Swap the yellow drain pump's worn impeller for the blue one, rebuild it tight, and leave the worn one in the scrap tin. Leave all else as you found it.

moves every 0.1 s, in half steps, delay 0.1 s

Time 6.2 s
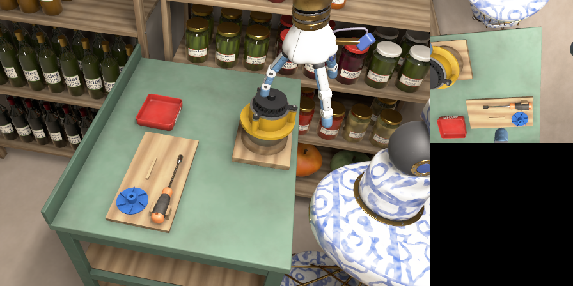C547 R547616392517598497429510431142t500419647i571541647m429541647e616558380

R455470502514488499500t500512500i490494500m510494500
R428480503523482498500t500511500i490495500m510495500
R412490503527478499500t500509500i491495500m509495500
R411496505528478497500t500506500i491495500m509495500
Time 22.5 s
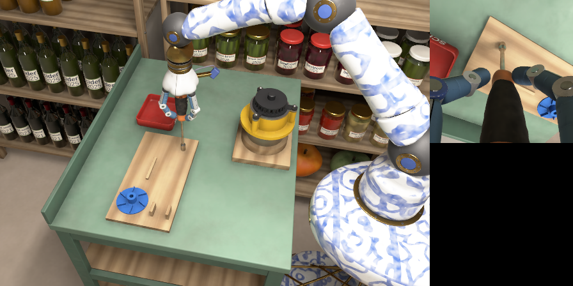C547 R484679444500600500478500403028t500478646i519510646m481510647e556587419

hold
Rt500504500i496498500m505498500
Rt500504500i500501500m500501499
Rt500501500i498500499m503499499
Rt500505498i491496496m509495496
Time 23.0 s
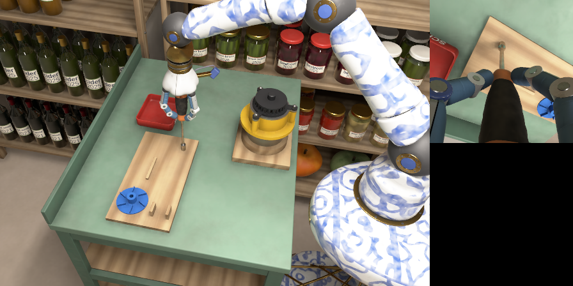C547 R484679444500600500478500403023t500483647i518510647m483509647e556587419

Rt500508495i485491492m516491492
Rt500512494i482489490m519490490
Ri482490491
Ri482491491
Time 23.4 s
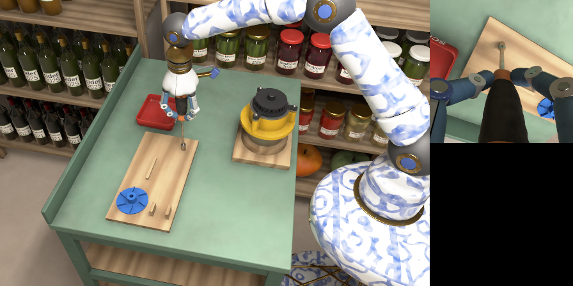C547 R484679444500600500478500403019t500484646i517509646m484508647e556587419

Ri482492491
hold
hold
R501466498t500513493i480490489m520490488
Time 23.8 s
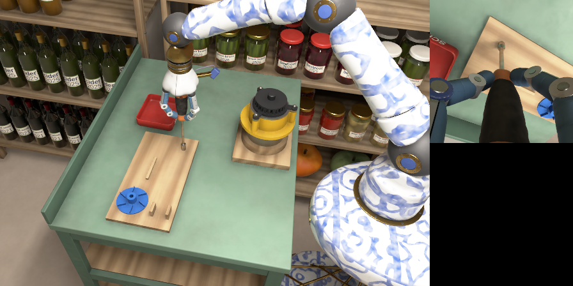C547 R484679444500600500478500403019t500484646i517509646m484508647e556587419

R503432500500504500500t500516492i477488487m523489486
R513408506502526501500i476488486
R526402513500550500500t500516492m524489486
R533398516498566499500
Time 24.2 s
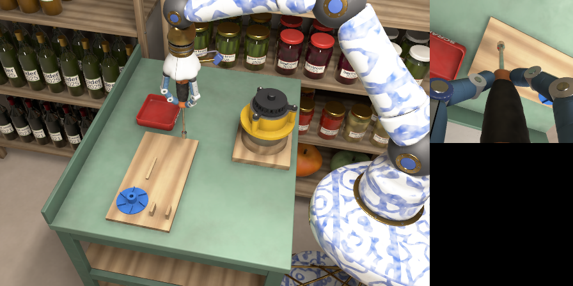C547 R487662446500600500460500408019t500484646i517509646m484508646e561581416

R533400516498570499500
R533402516500572500500
R535402518500574500500
R537404517500574500500
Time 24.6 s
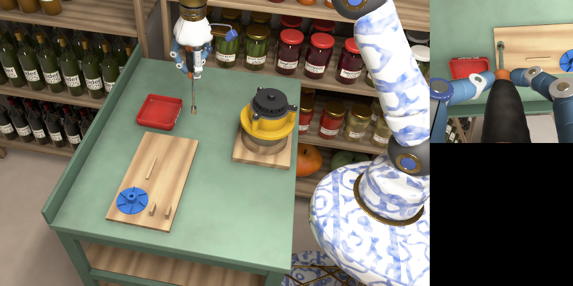C547 R494641449500600500419500441019t500484646i517509646m485508646e566574411

R537414517498576499500
R542442521498588499500
R547472525498600499500
R549494525500604500500
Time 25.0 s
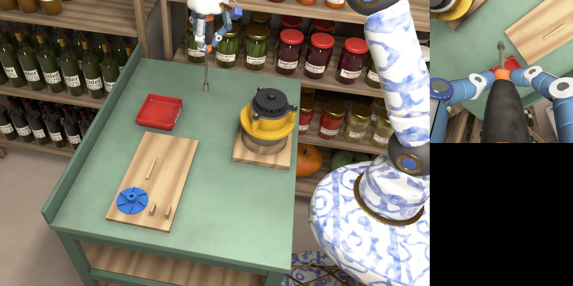C547 R503628454500600500400500501019t500484646i517509646m485508646e570571409

R549502525500606500500
R549506525500606500500
R551506526500606500500
R551506526500608500500
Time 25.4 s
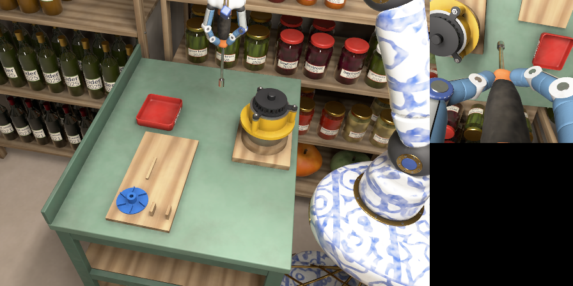C547 R513629459500600500429500571019t500484646i517509646m485508646e575568406

R552506524500608500500
R549506525500606500500
R549506525500606500500
R551504526500608500500
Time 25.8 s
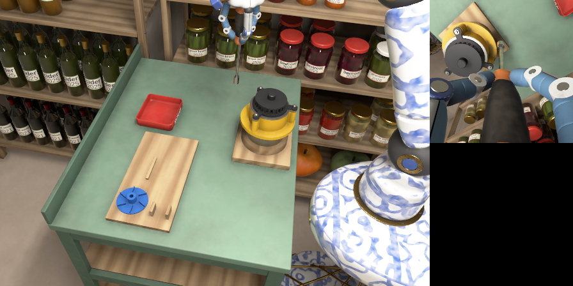C547 R524631464500600500500500600019t500484646i517509646m485508646e579566404

R551504526500608500500
R549506525500606500500
R549506525500606500500
R548506523500604500500
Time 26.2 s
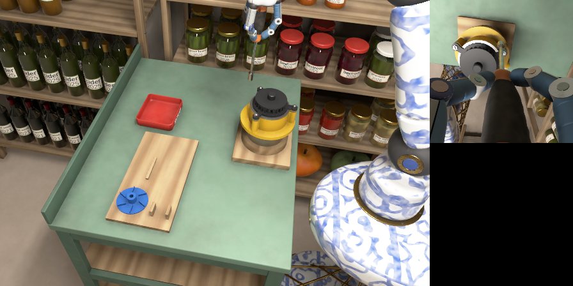C547 R535632470500600500571500570019t500484646i517509646m485508646e581565403

R546504522501596498500
R535504518501572498500
R521502509502546501500
R509500505502522501500
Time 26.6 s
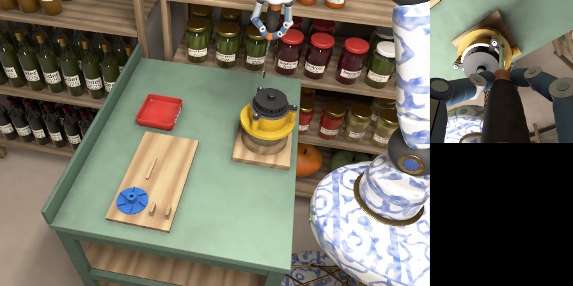C547 R542633473500600500597500523019t500484646i517509646m485508646e582564402

hold
R500500500500500497500i476489486m525490486
hold
R500498500500500500500
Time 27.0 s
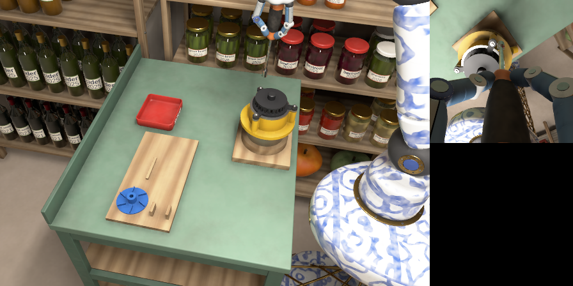C547 R543633474501600501598499520019t500485645i517509646m485508647e582564402

R500498500
R498502496
R496504492
R495506491
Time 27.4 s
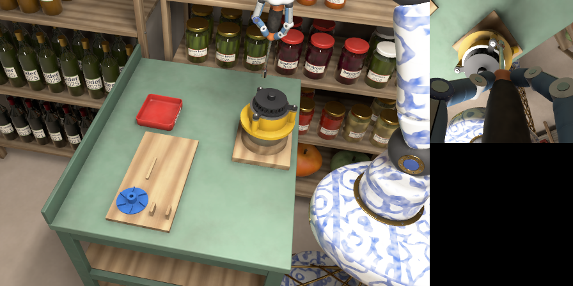C547 R542634473501600501598499520019t500485645i517509646m485508647e582564402

R493506492
R495506493
R496506492
R496504492
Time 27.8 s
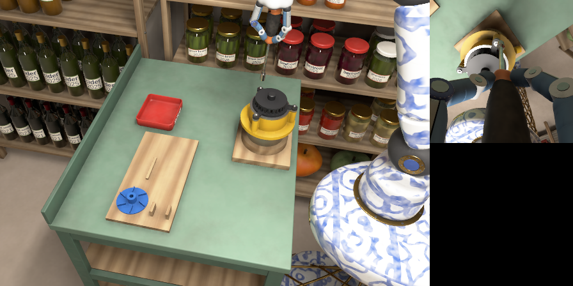C547 R541635471501600501598499520019t500485645i517509646m485508647e582564401

R495504491
R493506492
R493506492
R496506492501500498500
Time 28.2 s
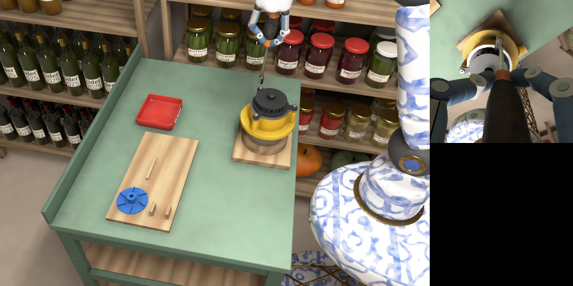C547 R540637469501600501598499520019t500485645i517509646m485508647e582564400

R498508496
R500510500
R500510500
R500508500
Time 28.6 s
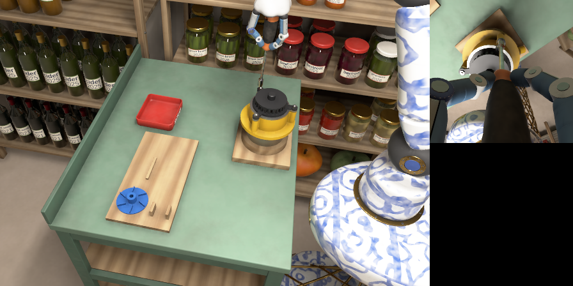C547 R540639469502600501598498520019t500485645i517509646m485508647e582564400

R500506500
R500506500
R500506500
R500504500
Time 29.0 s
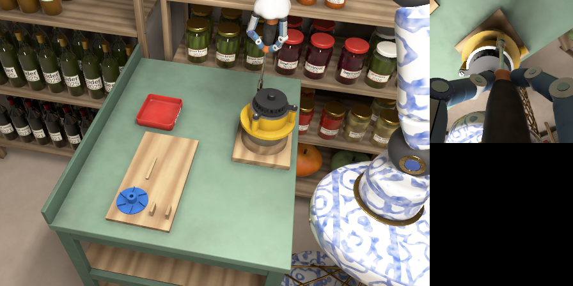C547 R540640469501600501598498520019t500485645i517509646m485508647e582564400

R500498500
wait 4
Rt500515492i475489485m525490484
R501500498500478500500
R501502498498432499500
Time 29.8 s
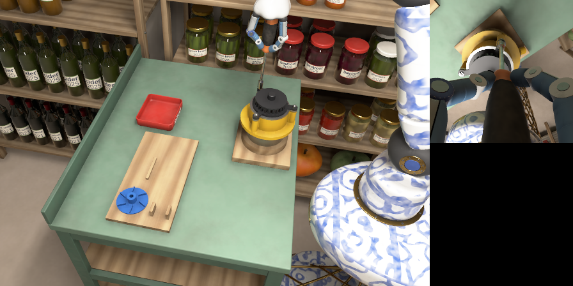C547 R540640469501600501597498526019t500485645i517509646m485508646e582564400

R503504500498396499500
R502502501500382500500
R502502501500380500500
R502502501500376500500
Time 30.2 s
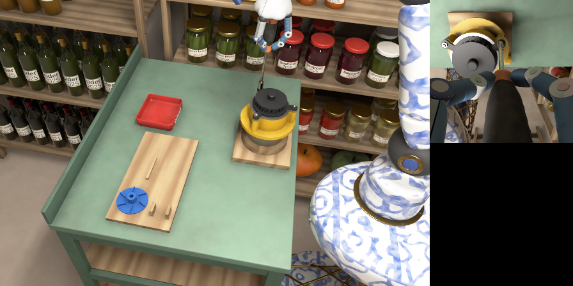C547 R540640469500600502548498588018t500485645i517509646m485508646e584563401

R502502501500376500500
R502502501500378500500
R500502503500378500500
R499502502500378500500t500514493m525491486
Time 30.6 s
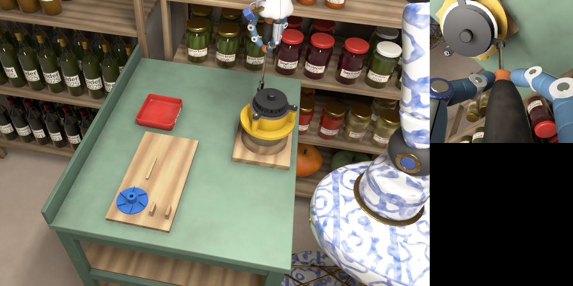C547 R540640469499600501461499592018t500485645i517509646m485508646e586563402

R499502502500378500500
R499502502500378500500
R497502503500378500500
R497502503500378500500
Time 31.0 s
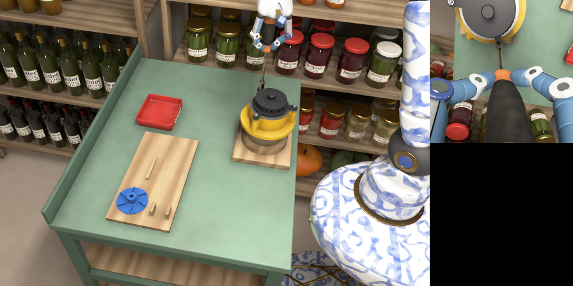C547 R540640469498600499404498528019t500485645i517509646m485509646e587563404

R497502500500376500500
R498502499500376500500
R498502499500378500500
R497502500502378501500
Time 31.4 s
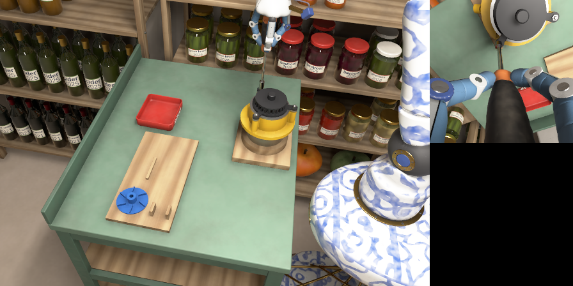C547 R540640469499600498419498442019t500485645i517509646m485509646e588564406

R497502500502378501500
R498502499500378500500
R498498499500400500500
R498490499500446500500
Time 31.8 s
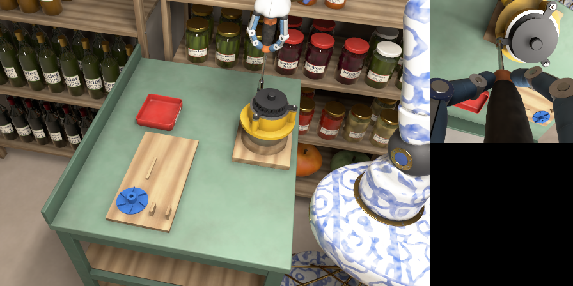C547 R539640469500600498488498401019t500485645i517509646m485509647e589564407

R500486500500506500500
R502490501500568500500
R502496501500608500500
R500498500500620500500
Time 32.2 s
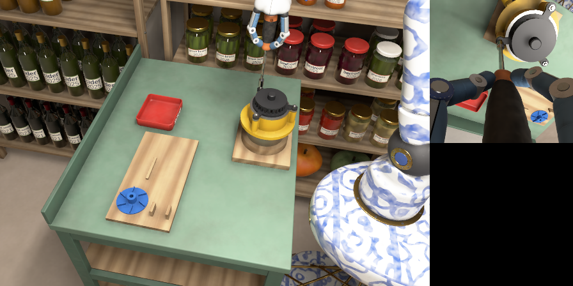C547 R540638470500600498454498411019t500485645i517509646m485509647e589564407

R500498500500622500500
R503498500499622502500
R503500500499622502500
R501500498498622499500
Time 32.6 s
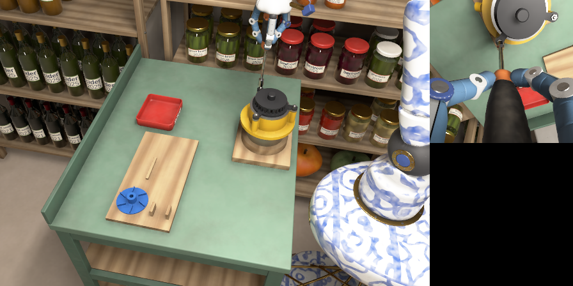C547 R540638470498600499402498480019t500485645i517509646m485509647e588563404

R501498498498622499500
R501498498500622500500
R501498498500622500500
R501500498499622502500
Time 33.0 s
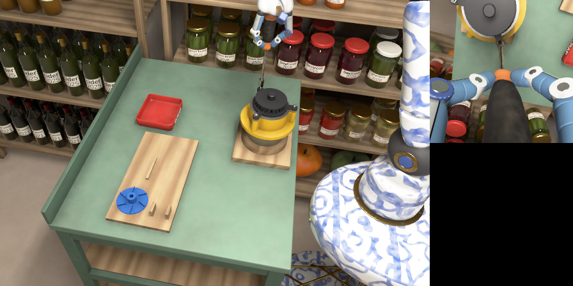C547 R540638469499600501423499564019t500485645i517509646m485509647e587563403

R500500500499622502500
R501498498500622500500
R500498497500622500500
R498500499500622500500
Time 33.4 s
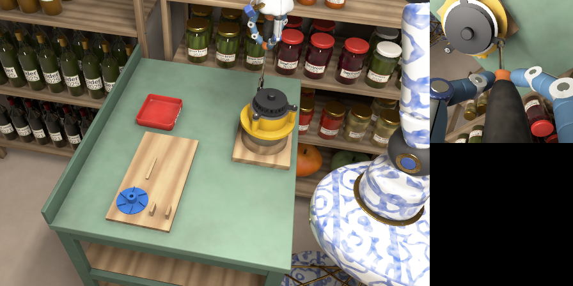C547 R540638469500600501502499600019t500485645i517509646m485509647e585563401

R498500499500622500500
R498500499500622500500
R498500499500624500500
R498500499500622500500i474490485m526491485
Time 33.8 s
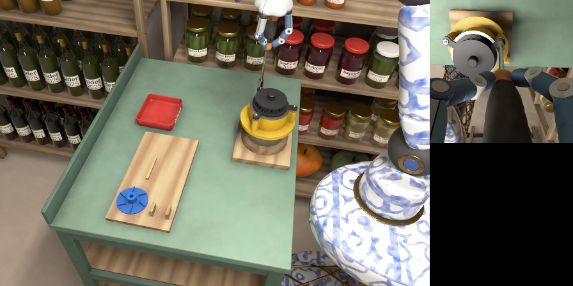C547 R540638469501600501579498561019t500485645i517509646m485509647e583563400

R498498499500622500500e493502502
R499498502500622500500
R500498503500600500500
R499500502500552500500
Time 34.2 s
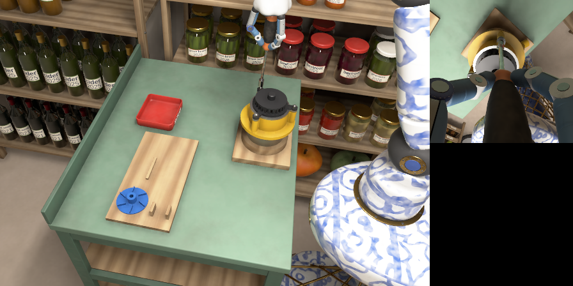C547 R539638469502600500598498482019t500485645i516510646m485509647e581564400

R500500500500516500500
hold
hold
R500508500
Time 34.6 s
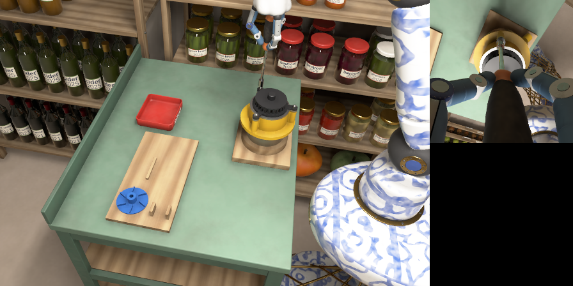C547 R539638469502600500597498475019t500485645i516510646m485509647e580564400

R500514500500492500500
R500512500500450500500
R501502498500406500500
R503502500501382498500
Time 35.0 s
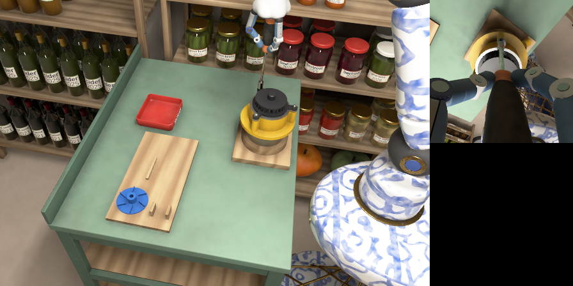C547 R540640469502600500600498509019t500485645i516510646m485509646e581564401

R503502500501378498500t501513493
R503502500500378500500
R502502501500378500500
R502502501500376500500
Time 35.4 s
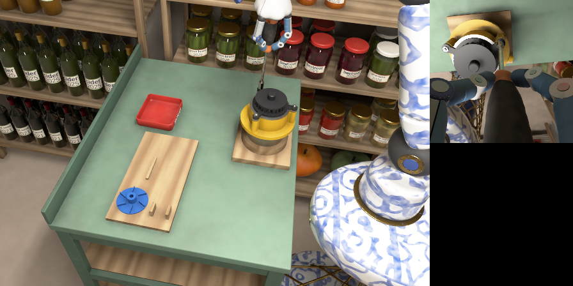C547 R540640469501600502555498583019t500485645i516510646m485509646e584563401

R502502501500376500500
R502502501500376500500
R500502503500378500500
R500502503500378500500
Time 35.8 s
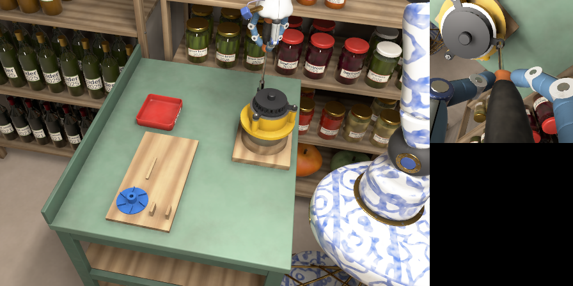C547 R540640469499600502470498595019t500485645i516510646m485509646e586563402

R500502503500376500500
R499500502500378500500
R499500502500378500500
R499502502500378500500t501512494i474489484
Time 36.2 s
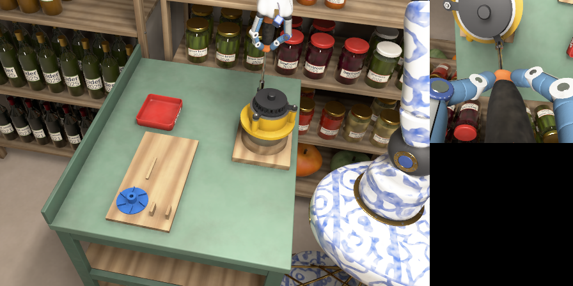C547 R540640469497600500407498536019t500485645i516510646m485509646e588563404

R499500502500378500500
R499500502501378498500
R499498502502378501500
R498498499500378500500
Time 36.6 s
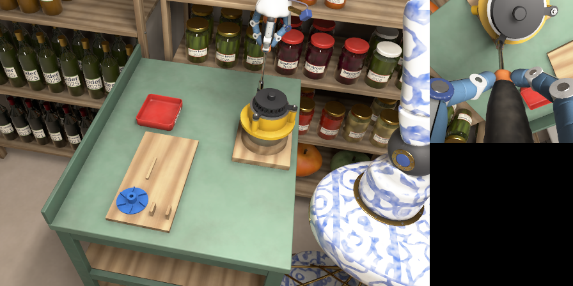C547 R540640470498600498414497449019t500485645i516510646m485509647e588564406

R498498499500378500500
R498498499500378500500
R498498499502386501500
R498490499502428501500
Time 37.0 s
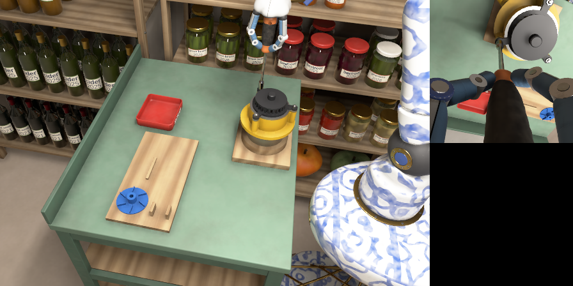C547 R539640470500600497483497401019t500485645i516510646m485509647e589564408

R500484500500480500500
R502486501500544500500
R502494501500594500500
R503498500500618500500
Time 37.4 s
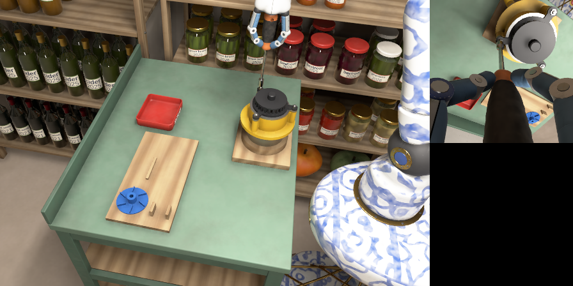C547 R539638470499600497462497407019t500485645i516510646m485509647e589564407

R503498500500622500500
R502498501499624502500
R500500500499624502500
R501500498497622500500
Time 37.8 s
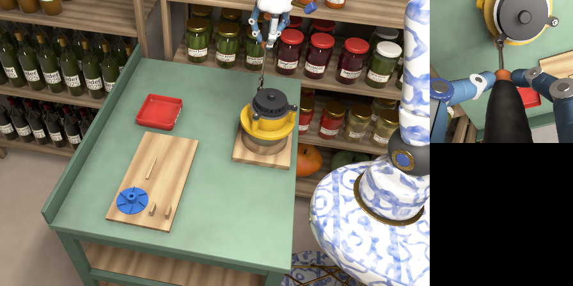C547 R540638470497600499404497472019t500485645i516510646m485509647e588563405

R503498500498622499500
R503498500500622500500
R501500498500622500500
R501500496499622502500
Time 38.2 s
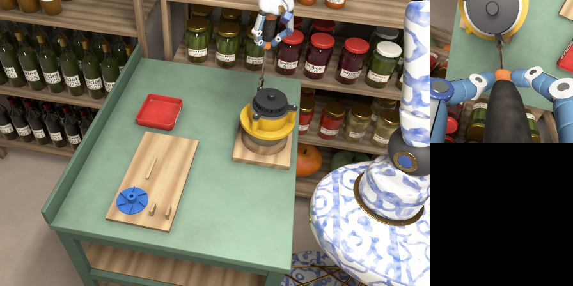C547 R540638470498600501418498557019t500485645i516510646m485509647e587563403

R500498497499622502500
R500498497500622500500
R498498499500622500500
R498500499499622502500
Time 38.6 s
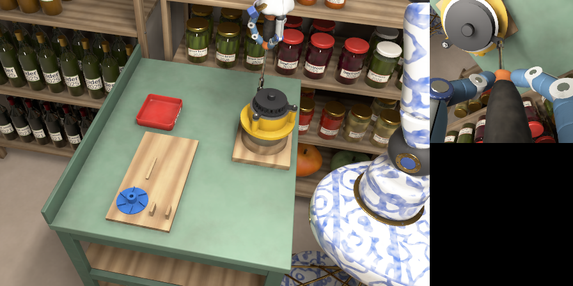C547 R540638469499600503493497600019t500485645i516510646m485509647e586563401

R498500499499622502500
R498498499500624500500
R498498499500624500500
R498500499500622500500e492504504
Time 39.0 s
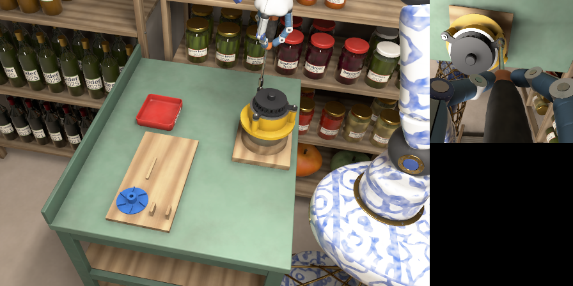C547 R540637469501600502574498568019t500485645i516510646m485509647e583563400

R500500500499622502500
R499500502499622502500
R499498502500614500500
R497498500500572500500t501511495
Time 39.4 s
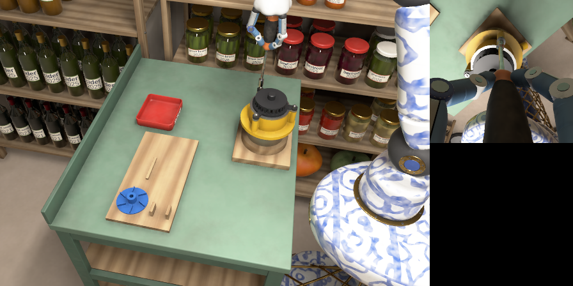C547 R539638469502600500599498487019t500485645i516510646m485509647e581564401

R500500500500528500500
hold
hold
R500508500
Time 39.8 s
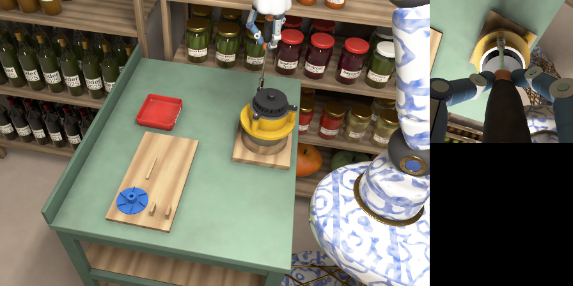C547 R539638469502600500597498475019t500485646i516510646m485509647e581564400

R499516502498492499500
R500512500498450499500
R500502500500406500500
R501502498502382501500
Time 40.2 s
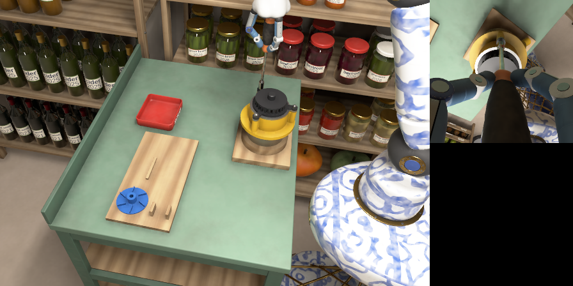C547 R539640469503600500600497509019t500485646i516510646m485509647e581564401

R503502500502376501500
R501500498501376498500
R503500500501378498500
R502502501500378500500
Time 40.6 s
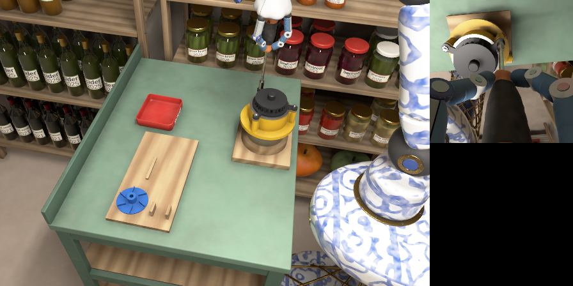C547 R540640469502600502555497583019t500485646i516510646m485509647e584563401

R502500501500378500500
R502498501500378500500
R502498501500378500500
R502498501500378500500
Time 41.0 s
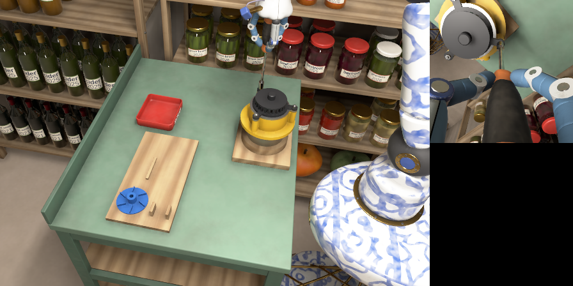C547 R540640469499600502470498595019t500485646i516510646m485509647e587563402

R500498503500376500500
R500498503500378500500
R500498503500378500500
R499498502502378501500
